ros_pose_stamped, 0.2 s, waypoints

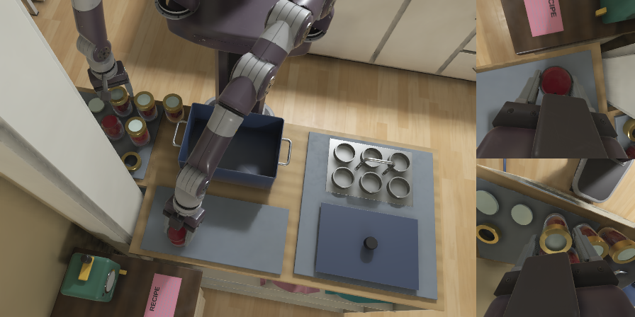R 315 -330 95, -1 0 -100, -51 86 1, 69. L 684 -55 60, 41 -15 -90, -36 -93 -1, 57. Base. Camera 869 96 1080, -39 -3 -92, -18 98 4
right_pose: {position: {x: 0.3152, y: -0.3301, z: 0.0949}, orientation: {x: 0.265, y: -0.964, z: -0.002, w: 0.003}}
right_gripper: {position: 0.0688}
left_pose: {position: {x: 0.6840, y: -0.0550, z: 0.0603}, orientation: {x: 0.958, y: -0.182, z: 0.219, w: 0.038}}
left_gripper: {position: 0.0567}
base: {forward: 0.0000, left: 0.0000, turn_left: 0.000}

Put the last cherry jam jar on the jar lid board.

right_pose: {position: {x: 0.3160, y: -0.3301, z: 0.0978}, orientation: {x: 0.505, y: -0.863, z: -0.001, w: 0.000}}
left_pose: {position: {x: 0.6832, y: -0.0556, z: 0.0611}, orientation: {x: 0.958, y: -0.182, z: 0.220, w: 0.039}}
left_gripper: {position: 0.0478}
base: {forward: 0.0001, left: 0.0000, turn_left: 0.000}
